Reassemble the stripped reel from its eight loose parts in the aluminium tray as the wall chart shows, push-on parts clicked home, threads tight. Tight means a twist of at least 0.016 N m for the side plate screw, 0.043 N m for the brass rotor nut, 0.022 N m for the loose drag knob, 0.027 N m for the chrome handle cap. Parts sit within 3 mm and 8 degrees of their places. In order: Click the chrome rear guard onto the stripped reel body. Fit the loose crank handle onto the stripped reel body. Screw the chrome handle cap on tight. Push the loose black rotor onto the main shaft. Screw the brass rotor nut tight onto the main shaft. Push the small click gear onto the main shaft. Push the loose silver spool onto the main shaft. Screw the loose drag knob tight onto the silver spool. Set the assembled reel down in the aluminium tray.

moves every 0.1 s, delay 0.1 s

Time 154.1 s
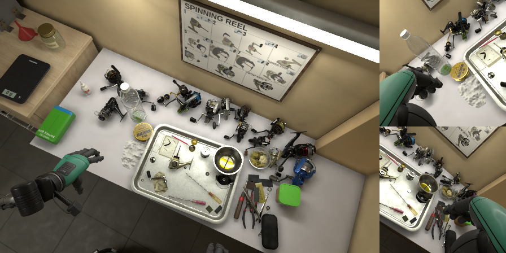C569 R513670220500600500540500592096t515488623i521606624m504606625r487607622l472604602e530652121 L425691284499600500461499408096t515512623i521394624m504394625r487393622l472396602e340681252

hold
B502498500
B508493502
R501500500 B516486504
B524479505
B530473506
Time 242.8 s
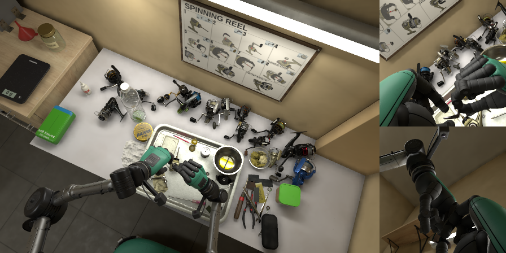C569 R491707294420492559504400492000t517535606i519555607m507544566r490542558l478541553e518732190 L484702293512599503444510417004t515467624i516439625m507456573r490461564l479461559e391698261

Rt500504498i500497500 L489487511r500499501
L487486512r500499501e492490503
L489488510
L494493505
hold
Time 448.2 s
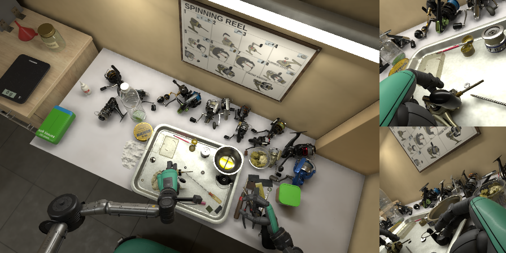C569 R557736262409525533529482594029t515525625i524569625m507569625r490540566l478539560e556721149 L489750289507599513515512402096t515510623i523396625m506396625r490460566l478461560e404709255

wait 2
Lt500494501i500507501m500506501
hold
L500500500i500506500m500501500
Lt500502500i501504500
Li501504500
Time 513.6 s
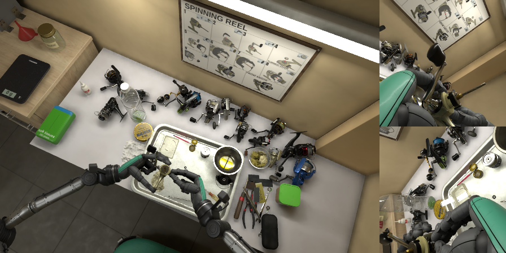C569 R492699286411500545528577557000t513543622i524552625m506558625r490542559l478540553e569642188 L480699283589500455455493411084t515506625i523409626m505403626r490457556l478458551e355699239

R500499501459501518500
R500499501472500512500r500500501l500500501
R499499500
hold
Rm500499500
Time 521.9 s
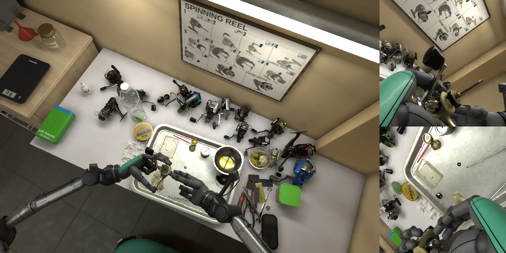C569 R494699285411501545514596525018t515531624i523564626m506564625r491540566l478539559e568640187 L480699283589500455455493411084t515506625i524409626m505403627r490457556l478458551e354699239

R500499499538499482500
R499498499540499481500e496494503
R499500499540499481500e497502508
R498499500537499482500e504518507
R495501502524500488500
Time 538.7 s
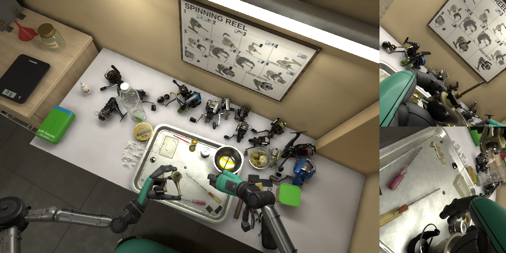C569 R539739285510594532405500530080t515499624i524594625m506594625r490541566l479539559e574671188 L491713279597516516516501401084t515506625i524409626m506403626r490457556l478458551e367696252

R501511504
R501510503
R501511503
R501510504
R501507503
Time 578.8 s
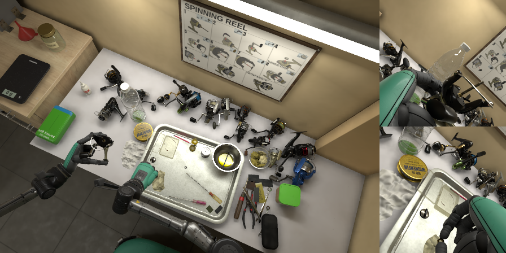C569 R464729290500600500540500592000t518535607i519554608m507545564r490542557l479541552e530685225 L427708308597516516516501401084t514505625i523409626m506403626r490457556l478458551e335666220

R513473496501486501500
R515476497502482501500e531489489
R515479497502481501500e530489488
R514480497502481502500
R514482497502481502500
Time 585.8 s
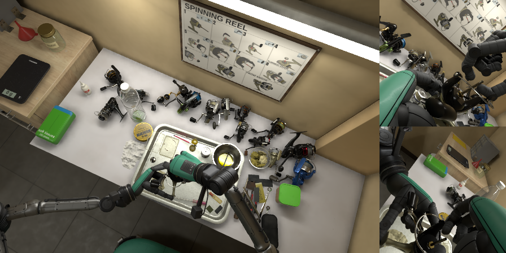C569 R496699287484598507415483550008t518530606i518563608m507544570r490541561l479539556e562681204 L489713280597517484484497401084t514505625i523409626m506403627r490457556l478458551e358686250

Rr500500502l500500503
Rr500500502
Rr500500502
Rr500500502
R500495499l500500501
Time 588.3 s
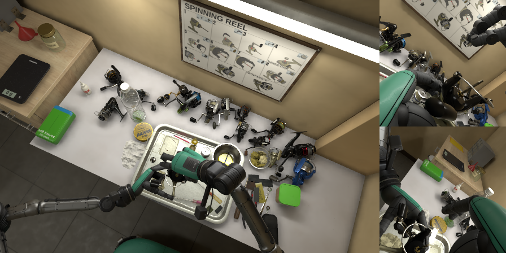C569 R498686286483598507415482550096t515488623i524605625m506606625r490540566l478539560e562676205 L489713280597517484484497401084t515506625i523409626m506403627r490457556l478458551e358686250

R500500500501492499500t500515502i500489501m500488500
R499500499501490499500t500516501i500489500m500488500
R499500499502490499500t500513500m500488500
R500500499502490499500t500512500i500493499m500488500
R500500499502489499500t500513500i500489500m500488500 Lt500467502i500517500
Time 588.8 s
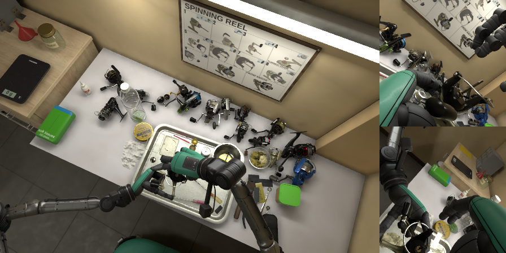C569 R497687286484599507409483538070t515507624i524592625m506591625r490540566l478539560e560676208 L489713280597517484484497401084t515506625i523409626m506403627r490457556l478458551e358686250

R500500499501489499500t500514500i500488500m500488500
R500500499501489499500t500511500i500488500m500488500
R499499499501490499500t500509500i500488500m500488500
R500500500502490499500t500508500i500488500m500488500
R500499499502490499500t500509500i500488500m500488500
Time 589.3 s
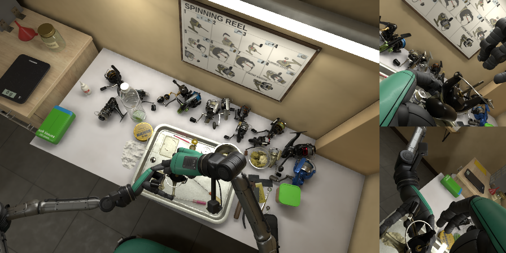C569 R497687285484599506403484520034t515524624i524573625m506572625r490540566l478539560e556676211 L489713280597517484484497401084t514505625i524409626m506403627r490457556l478458551e358686250

R500500499501490499500t500509500i500488500m500489500
R500500499501489499500t500503499i500497499m500498499l501500499
R499500499501489499500t500499500i500498500m500499500l501500500
R500500499502490499500t499500500e495494505
R500500499502490499500t500504500i499496500m500497500l500500499 Lt502467502m499516499
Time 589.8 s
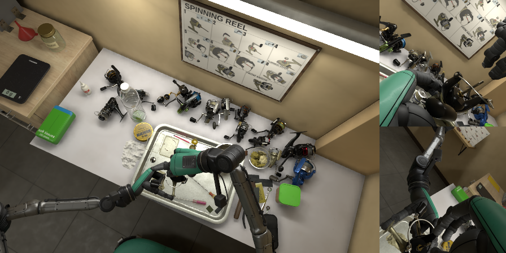C569 R497687285484599506401484501017t515531624i524563625m506562625r490540566l479539560e553675214 L489713280597517484484497401084t514505625i524409626m506403627r490457556l478458551e358686250

R500500499501490499500t500501500i500498500m500498500l500501500
R500500500501489499500t500502500i500498500l500501500
R500500500501489499500t500505498i500497499m500497499r500501499l500500499
R500500499502489499500t500501500i500499500m500499500r500501500l500499500
R499500499502490499500t501504499i500498499m500498499r500500499l500500499
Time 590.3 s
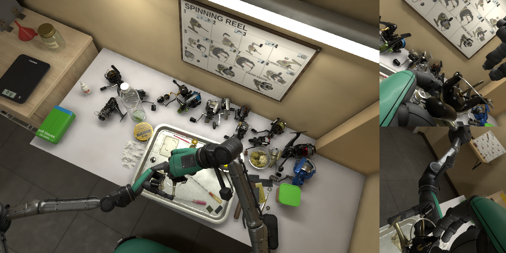C569 R497687285485599506403486482008t515535623i524558625m506559625r490540565l479539559e549673217 L489713280597517484484497401084t514505625i524409626m505403626r490457556l478458551e358686250

R500500499501490499500t501504499i500498499m500498499r500500497l501500497
R500500499501490499500t500499501i500501501m500501501r500500501l500500501
R500500499501489499500i500502501r500500502
R500500499502489499500m500502501r500500502l500500502 Lt503467502i499517500
R499500499502490499500
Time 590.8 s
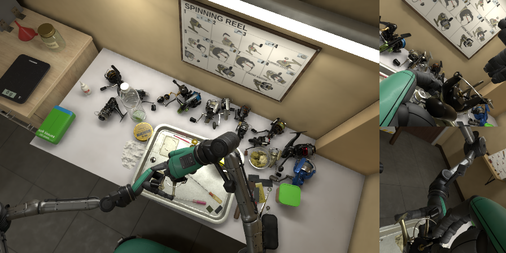C569 R497688285485599506407488464009t515535624i524559626m506559626r490540566l478539559e544671220 L489713280597517484484497401084t514505625i524409626m505403626r490457556l478458551e358686250

R500499499501494499500
hold
hold
hold
R499504500
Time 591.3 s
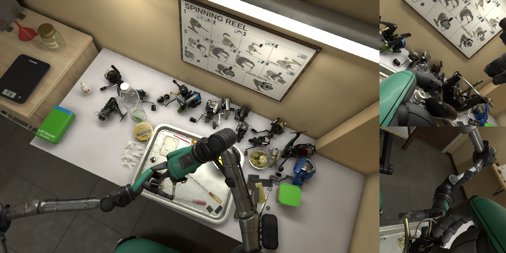C569 R497688284485599506410489458010t515534625i524559625m506560625r490540566l479539559e543670221 L489713280597517484484497401084t515506625i523409626m505403626r490457556l478458551e358686250

R498507500
R498510500
R499509500
R499510501
R499509501 Lt501467502
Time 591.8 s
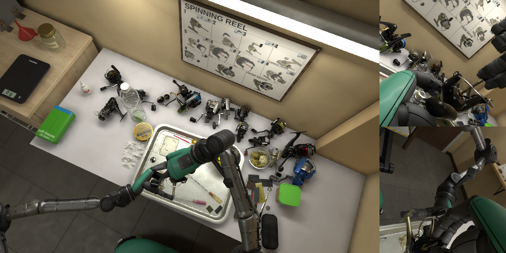C569 R497692285485599506410489458010t515534625i524559625m506560625r490540566l479539559e543673221 L489713280597517484484497401084t515506625i523409626m505403626r490457556l478458551e358686250

R498510500
R498510500
R498511500
R498511500
Lt500467502m501516499
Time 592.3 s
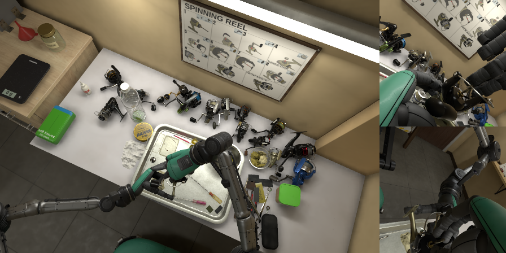C569 R496697285485599506410489458010t515534625i524559625m506560625r490540566l479539559e543676220 L489713280597517484484497401084t515506625i523409626m505403626r490457556l478458551e358686250

hold
hold
R499503500
R499506500
R499508500500500501500e502501499
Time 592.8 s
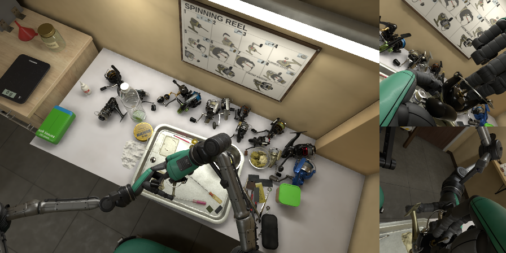C569 R496699285485599506410489458010t515534625i524559625m506559625r490540566l479539559e543677220 L489713280597517484484497401084t514505625i524409626m506403626r490457556l478458551e358686250

R499507500
R499504500
Rm501501500
hold
Rt500506500i500495500m500496500
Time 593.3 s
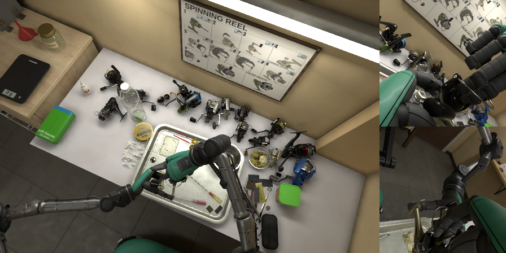C569 R495701285484599506410488458009t515534625i524559625m506559625r490540566l479539559e544677220 L489713280597516484484497401084t514505625i524409626m506403626r490457556l478458551e358686250

hold
Rt500506500i500495500m500496501
Rt500501499m500495500 Lt503467502m500516499
Rt500503499m500497500
Rt501513496i499496498m499497498r500500499l500500499
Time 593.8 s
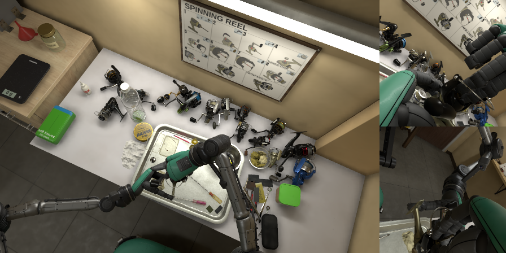C569 R495701285484599506410488458004t515535626i524555626m507554626r490540566l479539559e544677220 L489713280597516484484497401084t514505625i523409626m506403626r490457556l478458551e358686250

Rr500500498l500500498
Rr500500497
Ri499497499l501501498
Rr500501498
hold
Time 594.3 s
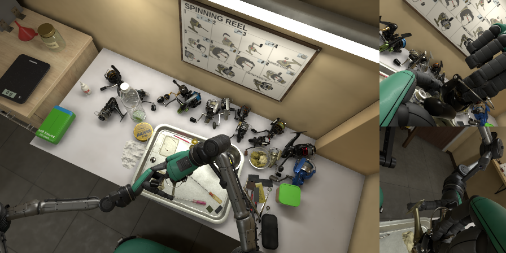C569 R495701285485599506410489458000t515542624i523553625m506552624r490540563l479540557e544677220 L489713280597517484484497401084t514505625i523409626m505403626r490457556l478458551e358686250

Rl500500499
hold
hold
R499502499498513501500
R499502499496527502500
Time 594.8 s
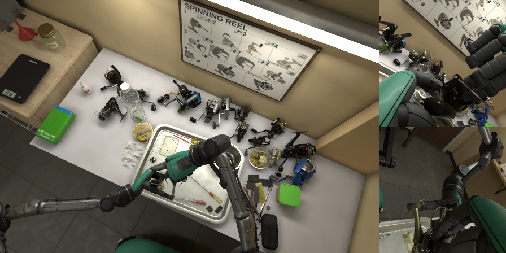C569 R495701285485599506410488459000t515542624i523553625m506552624r490541562l479540556e545677219 L489713280597516484484497401084t514505625i523409626m505403626r490457556l478458551e358686250

R500502498495535503500
R500501498495536503500
R499501498495536503500e527508476
R498501499495536503500
R498501499494536503500
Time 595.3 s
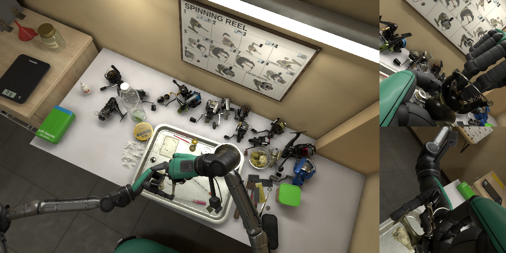C569 R496701285485599507403484517000t515542624i523553625m506552624r490541562l479540556e558682208 L488713280597516484484497401084t516506625i523409626m505403626r490457556l478458551e358686250

R498501499494536503500
R498501499494536503500
R498501498495536503500
R498501498495536503500 Lt498467501m501514499
R497501499494536503500e507490494
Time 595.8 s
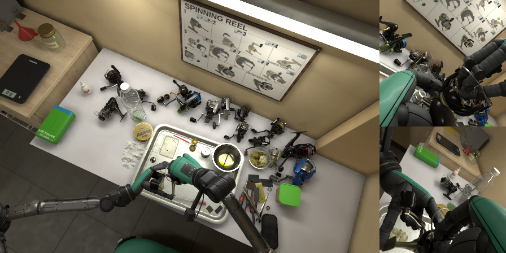C569 R496701285485599507432485572000t514542624i523552625m506552624r490541562l479540556e565682200 L488713280597516484485496401084t517506625i523409626m505404626r490457556l478458551e358686250

R497501499494536503500 Lt497467501
R497501499495534502500
R497500499497522502500 Lt498468501i501520500m499510500
Rt503509497i500497499m500498499r500500499l500500499
hold
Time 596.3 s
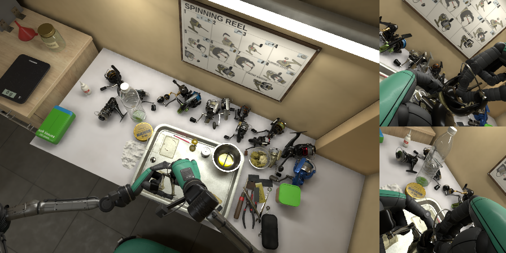C569 R496701285484599507476490596000t513542624i523552624m506553625r490541562l479540556e566679200 L488712280597516484485497401082t514504625i522408626m507406626r490457556l478458551e358686250

R497499499500500500500
R497499499t503510496i499498499m500497498r500500498l500500499
hold
R497499499500497500500t503509497
R497499500500493500500t502502499i500502500m501500499r500500502l501500502
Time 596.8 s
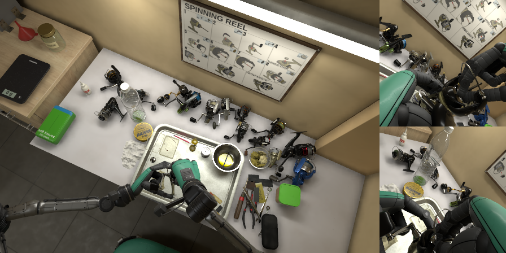C569 R496701285485599507476490597000t513543623i523551624m506553625r490541560l478540554e566678200 L488712280597516484485497401082t514504625i522408626m507406626r490457556l478458551e358686250

R497499500501489500500t502495500i500506501m501504500r500500504l501499504
R496498500501488500500t501493501i501507502m501505501 Lt500468501i502520500m498511500
R496496500502486499500t501493501i501507502m501506501r499500503l500499503
R497493500502483499500m501507502
R497491499503481500500t500498500i501506501r500500502
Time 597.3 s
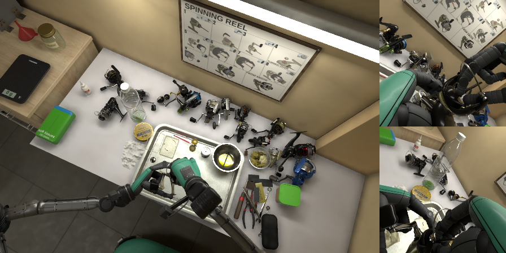C569 R496701286486599506458488590004t515536624i523556625m506554624r490541564l479539559e566679200 L488712280598516485485497401082t515504625i523408626m507406626r490457556l478458551e358686249

R499491499503481500500i500503500m500506501
R500493500503478499500i500499500m500506501r500499501
R500496500504471498500
R500498500505466498500
R500500500505465498500m501505502
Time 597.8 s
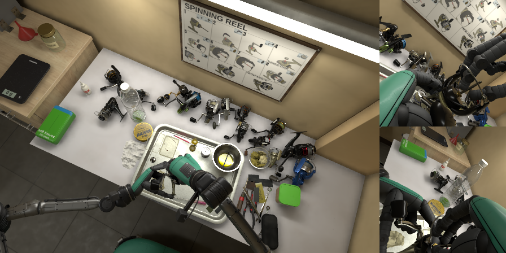C569 R495698285485599506426485565008t515535624i524559626m506558624r490540566l479539559e563681203 L489712280598516485485497401082t515504625i523407626m507406626r490457556l478458551e358686250

R499499500505464498500e484499518
R498500500505464498500
R498499500505464497500
R498500500505464497500m500504502
R498499500505464497500 Lm497511499
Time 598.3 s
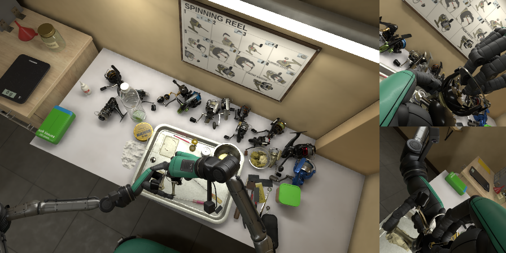C569 R496698285485599506402484510008t515535624i524558626m507558625r490540566l479539559e554680212 L488712280598515485485497401082t514504625i523407626m507406626r490457556l478458551e358686250

R499500499505464497500
R499499499504471498500
R498500499502484499500
Lt504468501i502520500m496512499
hold
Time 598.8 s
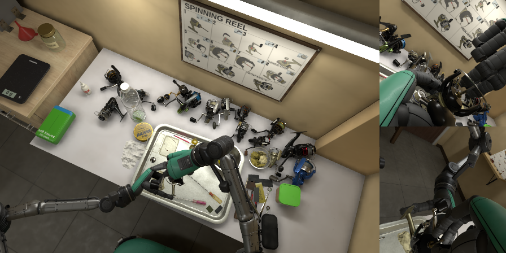C569 R495698286484599506407487466008t515535624i524558626m506558625r490540566l479539559e545677219 L488712280598515484485497401082t511504625i523408626m507406626r490457556l478458551e358686250

R499499499500499499500 Lt505468502
hold
R498500499m501506502 Lt506468502m496511499
hold
hold
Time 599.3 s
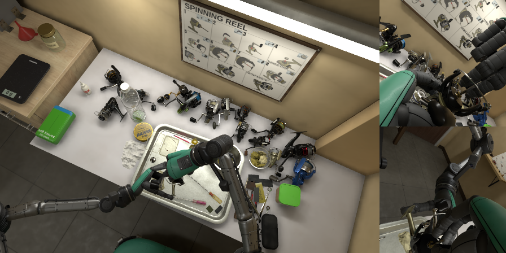C569 R495698286485599506407487466008t515535624i524558626m506558625r490540566l479539559e545676219 L489712280598516484484497401082t513504625i523408626m507407627r490457556l478458551e358686250

hold
R500502499501491501500
R500505499502483502500e488494507
R500506498503478502500e486488509
R500506498503479501500m500505501e487485508
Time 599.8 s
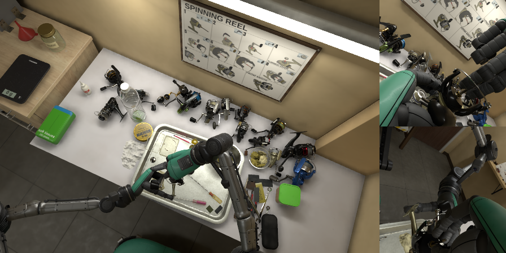C569 R496699285481598505413486453009t515535624i524558626m507559626r490540566l479539559e541674221 L489712280598516484484497401082t514505625i523408626m507407627r490457556l478458551e358686250

R499507499502486501500e490489506
R498509499t500502500i500496499m500498500e497495503 Lt507467502
R498507499t500504501i500494500m500495500
Rm500495500 Lt509468502m496510499
Rt500505500i499495500m500495500
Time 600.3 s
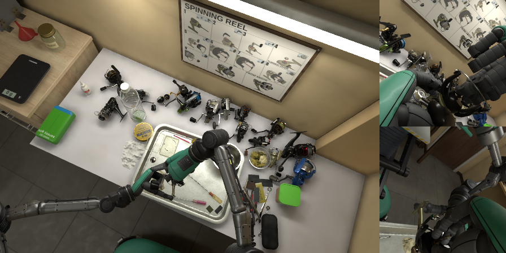C569 R495702285478598504422485439002t515537625i524555626m506554625r490540566l479539559e539671223 L489713280597516484484498401082t512505625i523408626m506407627r490457556l478458551e358687250

Rt500502499i499498499m500499500
Rt501507497i499497498m500498498r500500499
Rt501509497i499497498r500501498l500501498
Ri499496499m500499499r500500497l501501498
Rr500500497l501500497 Lt508467502m496510499
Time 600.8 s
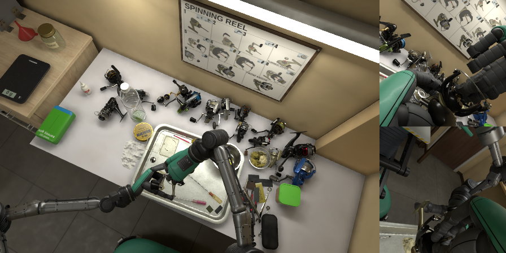C569 R495702285479598504422486439000t515540624i523551625m506551625r490540564l478539558e539671223 L489713280597516484484497401082t514505625i523408626m506407627r490457556l478458551e358686250

Rr500500497l500501498
Rr500501498
hold
R499502499499506500500
R499503499496518501500
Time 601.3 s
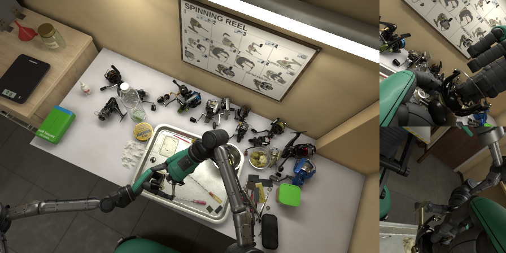C569 R495702285479598504422486440000t515540624i523550625m506551625r490541561l478540556e540672222 L489713280597516484484497401082t515505625i523408626m506407627r490457556l478458551e358686250

R500504498494529502500
R500503498494533502500
R500502497493534502500t502508497m500497498r500500499l501500499e532510476 Lt504467501m497508499
R499502498493534502500t503509497i500498499m499495498r500501498
R499502498492534502500t503511496l500500498 Lt502467501i502518500m498507499
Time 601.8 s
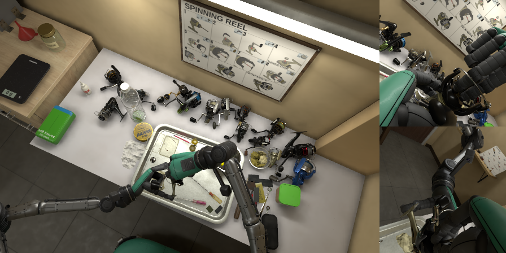C569 R496702285479598505403479486000t513539624i523548624m507553625r490541561l479540555e554677212 L489713279597516483484497401081t517505625i523410626m503408626r490457556l478458551e358686250

R499503498492534502500
R500502498492534502500t504514496i499498500m500493497r500501498l500501498e524499476 Lt500467501m499509500
R500502498493534502500
R500502497494527501500t504514495i499497499m500492496r500501497l500501498
R499502498496515501500 Lt500468501i503516500
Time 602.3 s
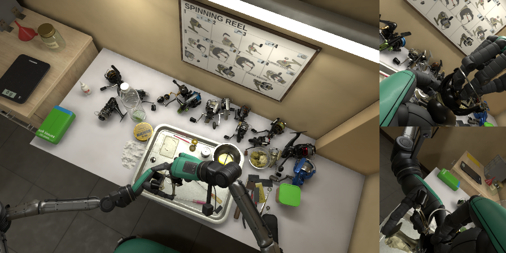C569 R495702285478597505413478544000t512540624i522547624m507554626r490543558l478541553e565676202 L489713279597516483484496401080t517504625i523410626m503407626r490457556l478458551e358686250

Rt504514495m499490495
hold
Lt499468501i502517500m500510499
R500503498499499499500t504511497m499492497
R500502498499497499500t501504499i500499500m499497499 Lt498468501
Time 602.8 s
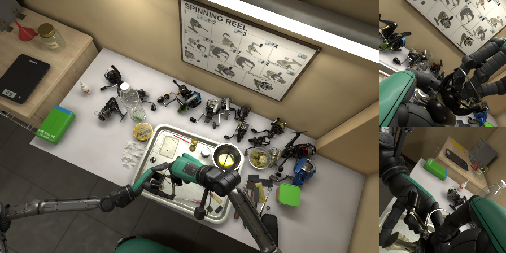C569 R495701285478597505417478551000t512540624i522547624m507555626r490543556l478542551e565676201 L489713279597516483484496401080t516504625i523410626m503407626r490457556l478458551e358686250

R500502498499494499500t500499500i500501500m500501500
R501501498500493499500i500501500
R501500498500492499500t500498500i500502500m500502500
R502498499500491499500t500498500i500503500m500503500
R501496499501489499500t500497500i500504500m500504500
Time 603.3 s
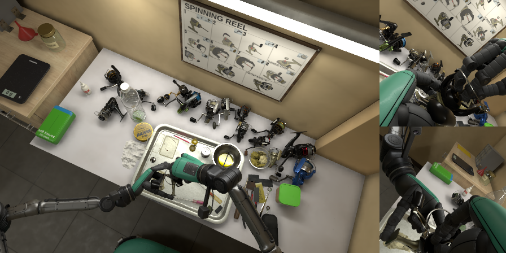C569 R496701285478598504411478541000t512538624i523548624m507557626r490543556l478542551e564677203 L489713280597516484484496401080t513503625i524410626m504406626r490457556l478458551e358686250

R502494500502489499500m500504500 L499499501500504501500
R501493500502489500500 L499500502498508501500
R500495500502491500500m500503500 L499499503498511500500
R500498499501492500500 L499500502498511500500
R500499499501493499500m501502500 L498500502498511501500t503469501m499512500
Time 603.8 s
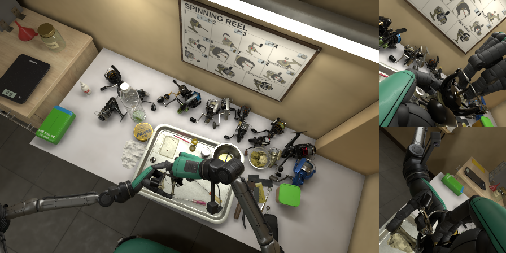C569 R496699285478597503406478524005t512536624i523552624m507561626r490543556l478542551e561677206 L489712280595516473473495404080t512503625i524410626m505406626r490457556l478458551e358686249

R500499500501494499500 L498499503498511501500
R500499500502494500500 L499499503498511501500
R500500500502494500500m500499500 L499500503497511501500
R500500500501494500500 L499499503497511500500
R500500500501494499500m499498500e496496504 L499499503498510500500t504469501i500517500
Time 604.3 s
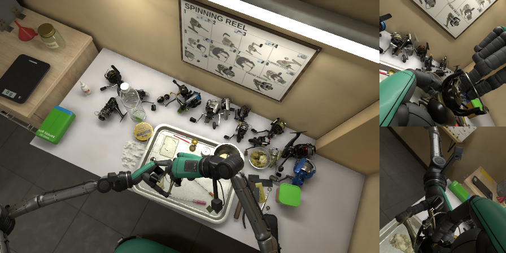C569 R496699285478597503403478513006t512536624i523552624m508561626r490543556l478542551e559677209 L488713281588516454455490411080t513503625i525410626m505406626r490457556l478458551e359692248

R500499499501494499500t501500500i500504500r500499502l500499502 L499499503498510500500
R500499499501494500500t502500500i501505501m499498500r500497504l501498503 L499498503498510500500
R500500499501494500500i501505501r500498506l501497504 L500499501498507500500
R500500500502494500500t502499500r500499503l501499505
Rr500500502
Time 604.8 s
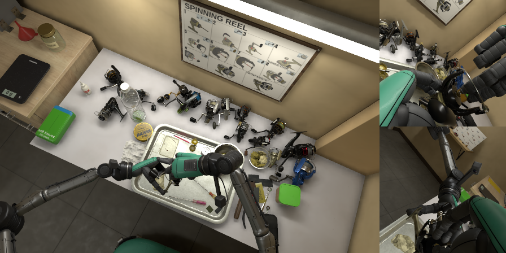C569 R497699285478598503402478503007t514536624i523557625m507559626r490540561l479539555e557676211 L487712282580514441442487419080t514503625i524410626m505406626r490457556l478458551e362695249

Ri500501500r500500502l500501503
Rl500500502
Rr500500502 L500499500
Rr500500502 Lt504469501i499518500
R501500501499502500500r500500502
